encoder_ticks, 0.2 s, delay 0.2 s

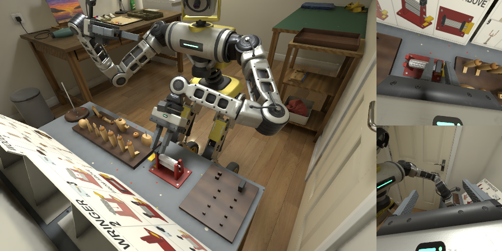R joints 50 23 -3 111 -62 87 -43, 360 -86 377, -16 98 -7, 91 17 37, 110. L joints 62 41 -67 123 -146 92 72, 489 145 96, 66 3 -75, 4 -100 0, 26. Torso joints 279. Camera 779 510 558, -60 -49 -64, -61 79 -3
2622,2306,2018,3313,1339,3035,1554,110,2754,2520,1286,3445,391,3100,2862,26,279

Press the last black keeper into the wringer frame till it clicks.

2622,2305,2017,3314,1338,3034,1555,110,2761,2589,1327,3488,445,3098,2837,26,279
